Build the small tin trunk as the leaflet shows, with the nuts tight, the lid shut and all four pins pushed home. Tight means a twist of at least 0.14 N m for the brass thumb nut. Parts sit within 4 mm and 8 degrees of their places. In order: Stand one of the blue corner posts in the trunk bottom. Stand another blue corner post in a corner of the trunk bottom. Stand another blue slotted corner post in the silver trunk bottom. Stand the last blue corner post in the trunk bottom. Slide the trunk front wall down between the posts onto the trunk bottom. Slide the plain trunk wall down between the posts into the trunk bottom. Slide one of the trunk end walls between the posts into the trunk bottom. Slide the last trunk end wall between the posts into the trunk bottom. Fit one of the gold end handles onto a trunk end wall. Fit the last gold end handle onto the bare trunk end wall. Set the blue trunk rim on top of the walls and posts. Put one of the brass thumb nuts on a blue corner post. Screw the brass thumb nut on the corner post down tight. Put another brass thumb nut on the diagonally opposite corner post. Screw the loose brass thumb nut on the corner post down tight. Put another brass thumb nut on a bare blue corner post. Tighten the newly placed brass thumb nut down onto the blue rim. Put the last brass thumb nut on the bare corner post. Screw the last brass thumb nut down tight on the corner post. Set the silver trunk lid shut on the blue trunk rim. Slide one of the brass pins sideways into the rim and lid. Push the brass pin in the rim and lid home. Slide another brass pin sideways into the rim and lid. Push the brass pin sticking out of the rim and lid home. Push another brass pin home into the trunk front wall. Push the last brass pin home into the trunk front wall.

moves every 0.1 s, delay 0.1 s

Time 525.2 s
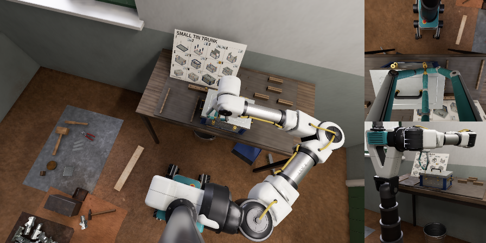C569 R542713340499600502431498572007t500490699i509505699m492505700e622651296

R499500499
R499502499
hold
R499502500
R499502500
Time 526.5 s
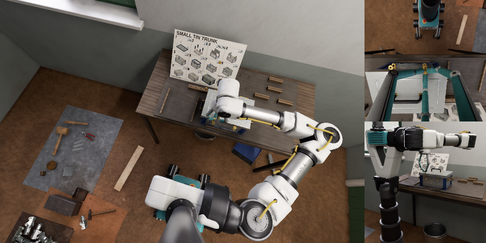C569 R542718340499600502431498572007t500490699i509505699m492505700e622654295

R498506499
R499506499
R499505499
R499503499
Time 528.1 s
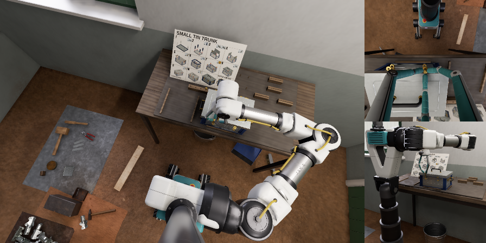C569 R542721340499600502431498572012t500487699i511507699m490506700e622656295

Ri502501500m497502500
Rt500499500
hold
R498499498i501500500
R497499494
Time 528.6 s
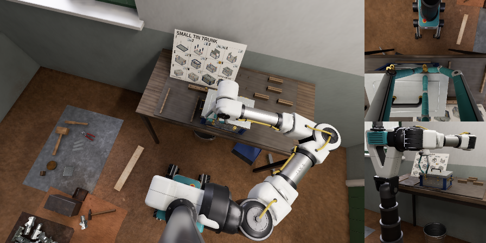C569 R542721340499600502431498572018t500484699i513508700m486508700e622656295

R496499490
R495499488
R496499489
hold
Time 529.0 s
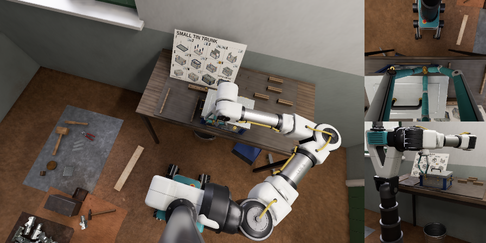C569 R541721338499600502431498572019t500484699i514508700m486508700e622656295

hold
R498499499
hold
hold
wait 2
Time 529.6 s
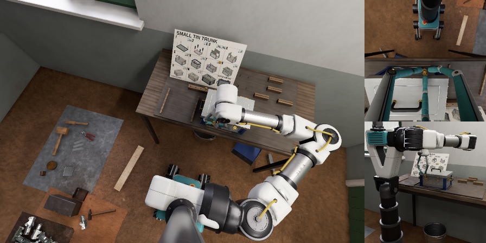C569 R541721336499600502431498573019t500484699i514508700m486508700e622656295

R499500499
R499502499
R499503499
R498503500
R498502500
hold
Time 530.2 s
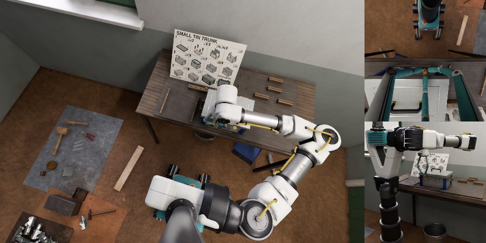C569 R541722336499600502431498573019t500484699i514508700m486508700e622657294

R499501499
R499501499
R499501499
R498501499
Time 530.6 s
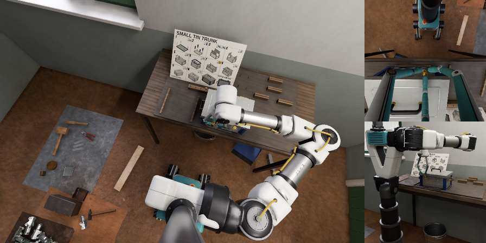C569 R541722336499600502431498572019t500484699i514508700m486508700e622657294

hold
hold
hold
R499490499t500498500i502501500m498501500
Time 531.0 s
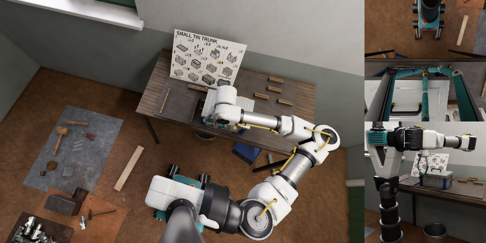C569 R541723336499600502431498572019t500484699i514508700m486508700e622657294

R498481499t500496500i503502500m497502500
R498475506500500499500i503502500
R497477516
R497481531
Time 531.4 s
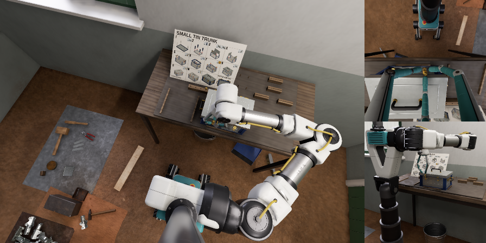C569 R540718337500600502431498572025t500481699i516509700m484509700e622655295

R496485544499499500500
R496488553499498500500e481492520
R495489559
R495489562500498500500
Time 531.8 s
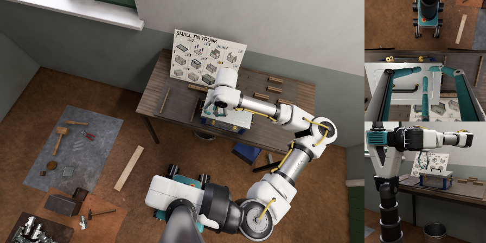C569 R540713350500600501430500572026t500480699i517510700m483510700e616652301

R495490562501498500500
R495492562501497499500
R496495562501497499500
R496502560e462497524
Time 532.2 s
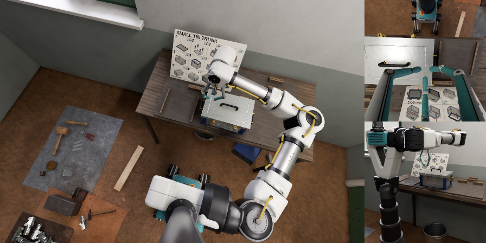C569 R538709371500600500429500570026t500480699i517510700m483510700e605649310

R496509557501498500500
R497519550
R497528543501499500500
R498537533501499499500
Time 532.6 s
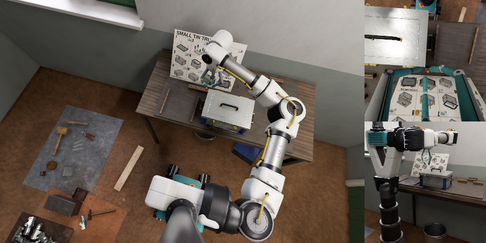C569 R538712392500600499427500568026t500480699i517510700m483510700e592649318

R498543526
R498544516
R499541509e489520503
R499533504e494515501
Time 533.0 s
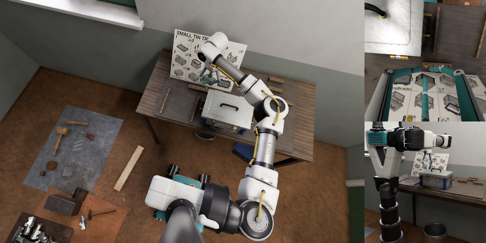C569 R537726402500600499426501567026t500480699i517510700m483510700e582656322

R499525501
R498514500
hold
hold
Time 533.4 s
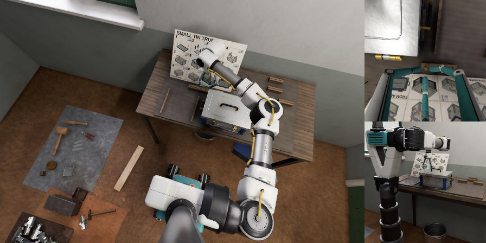C569 R537736403501600500426501567026t500480699i517510700m483510700e581660322

hold
R499508498
R499516498
R498521498
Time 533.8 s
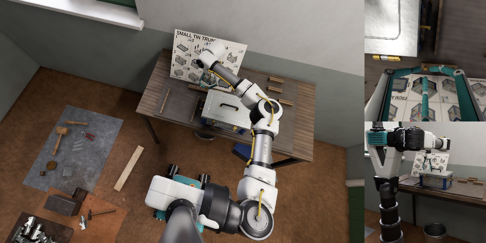C569 R537738403501600500426500567026t500480699i517510700m483510700e581661322

R498517499500499500500
R498510499
hold
hold
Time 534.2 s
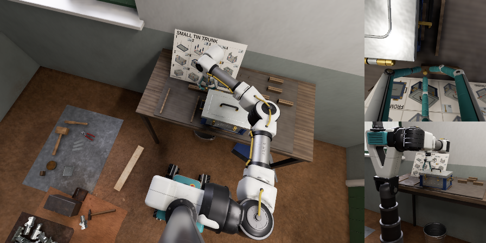C569 R537744403501600500425500567026t500480699i517510700m483510700e580664321

hold
Rt500502500i497498500m503498500
Rt500504500i495497500m505497500
Rt500504500m505497500
Rt500504500i495497500m505497500
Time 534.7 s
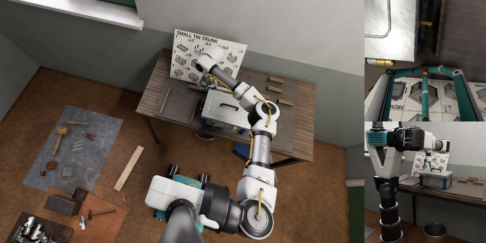C569 R537744403500600500425500567019t500483699i513508700m487508700e580665322

Rt500504500i495497500m505497500
Rt500504500i495497500m505497500
Rt500504501i495497500m505497500
Rt500502499i496498498m504498498
Rt500506497i491495495m509495495
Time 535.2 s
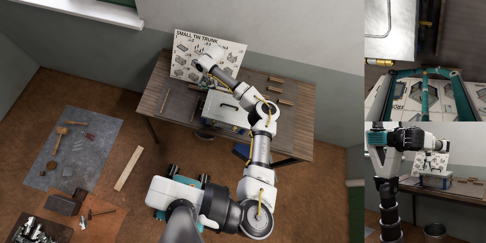C569 R537744403500600500425500567009t500487700i509505700m491505701e580665322

Rt500509496i487492494m513492494
Ri488493495m512493495
hold
Rt500507497i491494496m510494496
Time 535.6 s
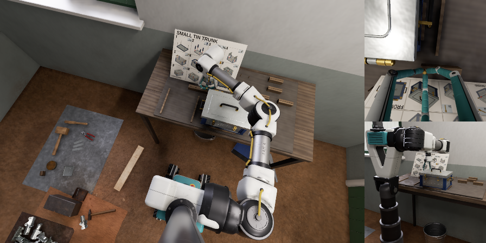C569 R537744403500600500425500567007t500488699i508505699m493504699e580665321

Rt500506498i493495497m508495497
hold
hold
R499489499
R499478499
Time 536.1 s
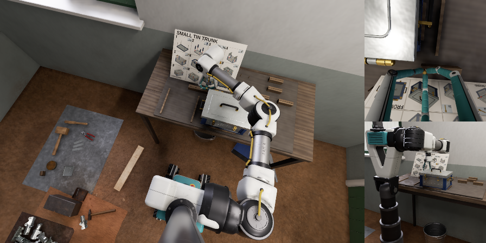C569 R537744403500600500425500567007t500488699i508505699m493504699e580665321

R499463499
R500455498e502476502
R500445496
R502440492
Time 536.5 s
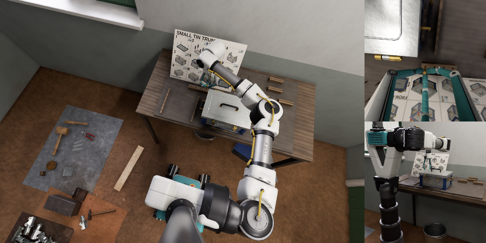C569 R537734403500600500425500567007t500488699i508505699m493504699e582660322

R504439486499501500500
R507442481
R510448474e524475489
R513454468500501500500e531477485
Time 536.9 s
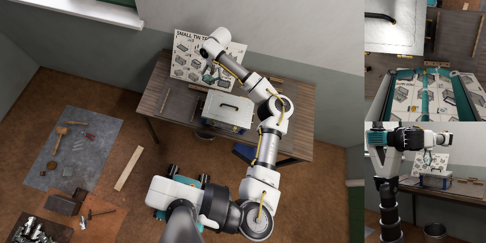C569 R539714399500600500426500567007t500488699i508505699m493504699e586650320

R516461461
R519468456500501500500
R521476451499502500500t500507498i492493497
R523482447t500508497i490492496m510494496
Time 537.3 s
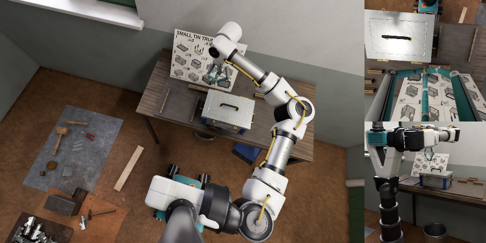C569 R545699387500600501427500568007t500488699i508505699m493504699e599643314

R524490443499502500500t500509497i489492495m511493495e545484463
R525495442499502500500e545485459
R526499441499502500500e543490457
R525501441499502500500e540502457
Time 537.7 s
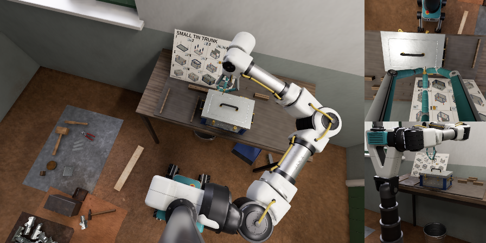C569 R553695369501600501428500570007t500488699i508504699m493504699e614639302

R525501442499502500500e538502454
R525502442499502500500e536505452
R524506443e533506451
R522511448499501500500
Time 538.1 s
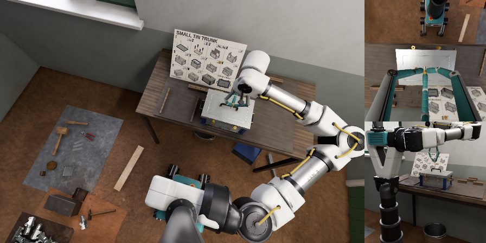C569 R563696348501600501430500571007t500488699i508504699m493504699e628638286

R517519459
R511524471499501500500
R505523484i490491495m509493496
R501519493
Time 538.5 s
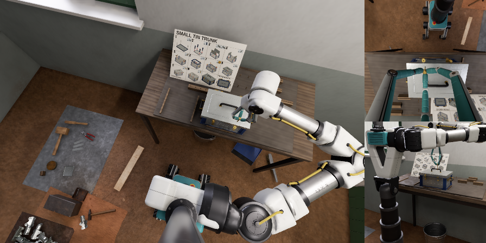C569 R569702334500600501431500572006t500488699i508505699m494504699e636642273

R499511498
hold
hold
hold
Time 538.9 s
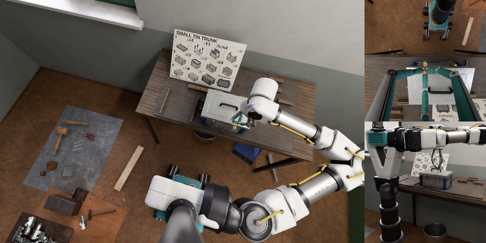C569 R570707332500600500431500572006t500488699i508505699m494504699e637645271

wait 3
R498506500499500500500i490490495m508494497
R498512501498500501500
R498515501
R499512501
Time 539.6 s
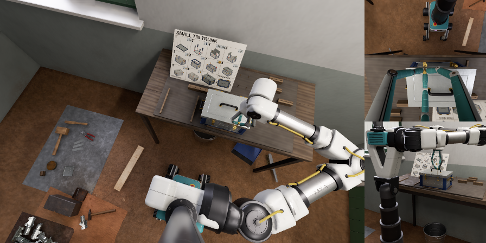C569 R570710332500600498431501572006t500488699i508505699m494503699e637646272

R499507500
R499503499
hold
hold
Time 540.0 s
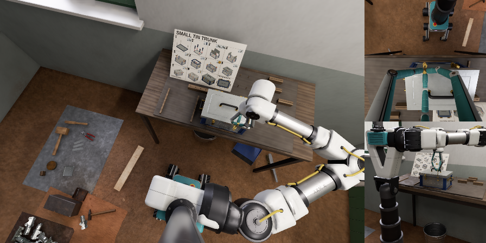C569 R570712332499600498431501572006t500488699i508505699m494503699e637648272

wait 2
R498500500
R498501500
R498502499i491489495m507494497
R499502499
R499502499
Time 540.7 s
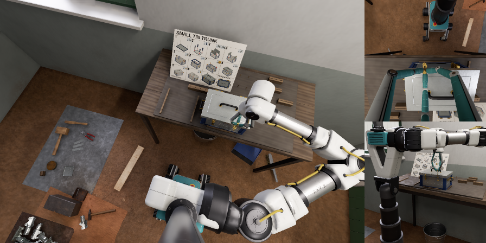C569 R570713332499600498431501572006t500488699i508504699m494503699e637648272

R499502499
R498503499
R498504499
R499505499
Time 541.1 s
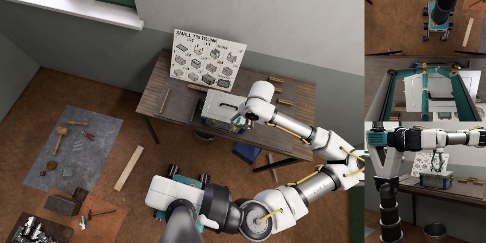C569 R570714332499600498431501572007t500487699i508504699m494503699e637649271

R499505500
R499499499m506494497
R498498499
hold
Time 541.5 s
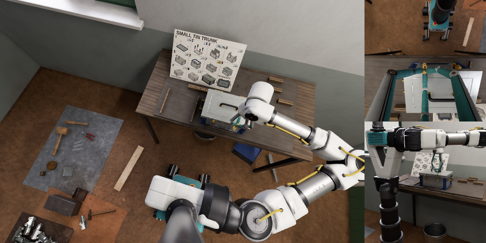C569 R570715332499600498431501572006t500487699i508504699m494503699e637649272

hold
hold
hold
R499489500
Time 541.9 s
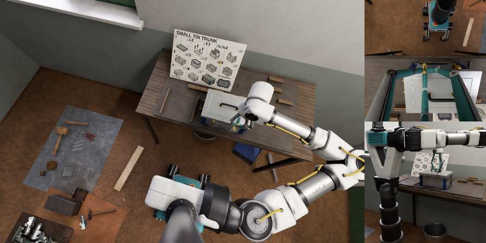C569 R570715332499600498431501572007t500487699i508504699m493503699e637649272

R499479500
R498473500t501511497m505495498
R498477499
R498485499
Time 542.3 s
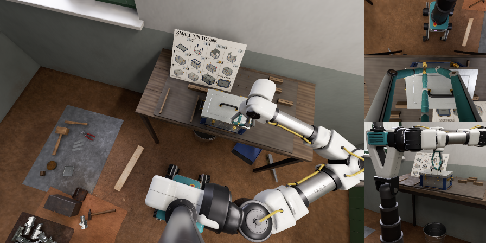C569 R570710332499600498431501572007t500487699i508504699m493503699e637647272

R499493499499500500500
hold
hold
hold
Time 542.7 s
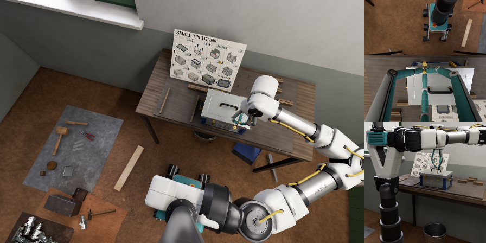C569 R570707332499600498431501572007t500487699i508504699m493503699e637645272

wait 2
R498506500500500498500
R497512500500500497500
R497516500500500497500
R498513500
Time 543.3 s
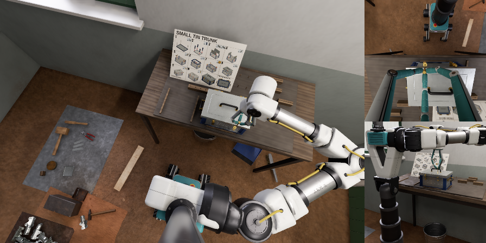C569 R570709332501600497431502572007t500487699i508504699m493503699e636646273

R499508499
hold
hold
hold
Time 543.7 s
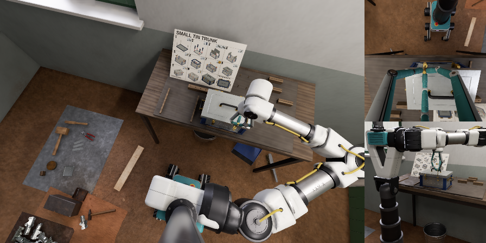C569 R570712332502600497431503572007t500487699i508504699m493503699e636648274

hold
R498500499
R498501499
R498502500
R498502500
R499502500
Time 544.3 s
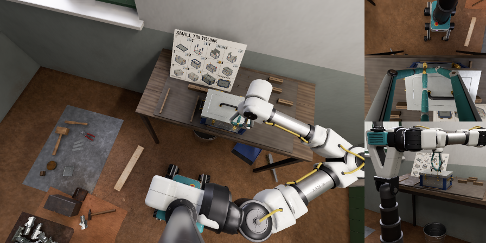C569 R570713332502600497431503572007t500487699i508504699m493503699e636648274

R499502499
R499503499t501511496i492491496
R498504499
R498505499
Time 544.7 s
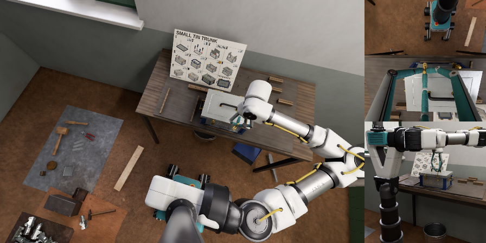C569 R570714332502600497431503572007t500487699i508504699m493503699e636649274

R498505499
R499506499
R499498499
hold
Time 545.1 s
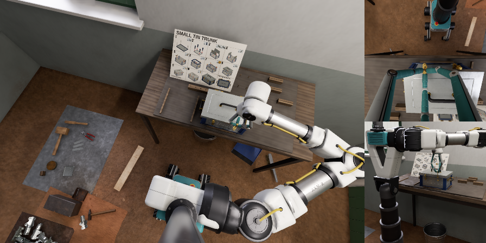C569 R570716332502600497431503572007t500487699i508504699m493503699e636650274

hold
hold
hold
hold
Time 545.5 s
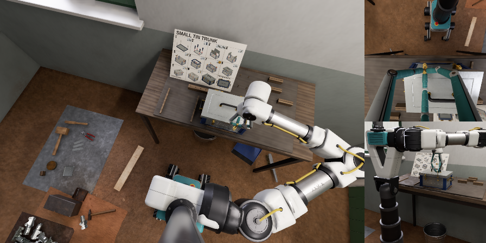C569 R570715332502600498431503572007t500488699i508504699m493503699e636650274

hold
hold
hold
hold
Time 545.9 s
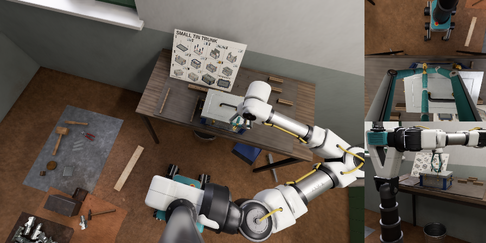C569 R570715332502600498431503572007t500488699i508504699m493503699e636650273

hold
hold
hold
hold
hold
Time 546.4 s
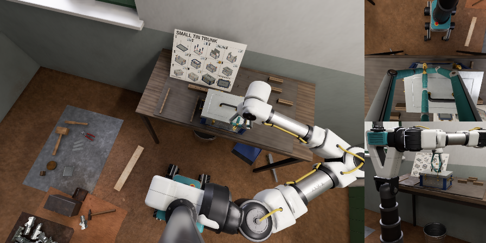C569 R570715332502600498431503572007t500488699i508504699m493503699e636650273

hold
hold
hold
hold
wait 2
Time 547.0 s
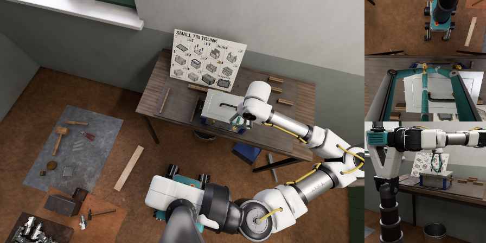C569 R570715332502600497431503572007t500488699i508504699m493503699e636650273

hold
hold
hold
hold
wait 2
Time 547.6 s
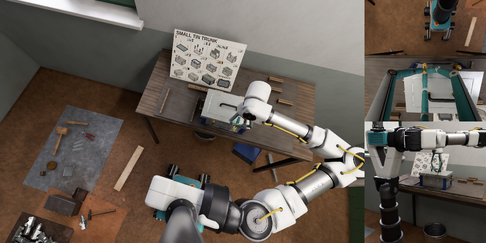C569 R570715332502600497431503572007t500488699i508504699m493503699e636650273

hold
hold
hold
hold
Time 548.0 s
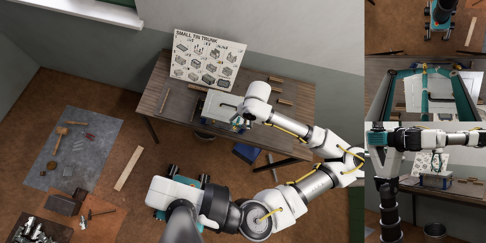C569 R570715332502600497431503572007t500488699i508504699m493503699e636650273

hold
hold
hold
hold
hold
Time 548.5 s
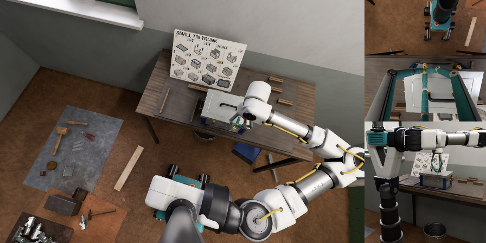C569 R570715332502600497431503572007t500488699i508504699m493503699e636650273

hold
R499489499
R499479499
R498474500
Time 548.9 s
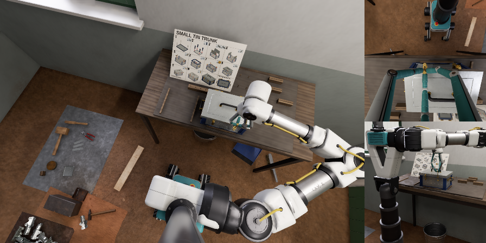C569 R570714332502600498431503572007t500488699i508504699m493503699e636649273

R498477499
R498485500
hold
hold
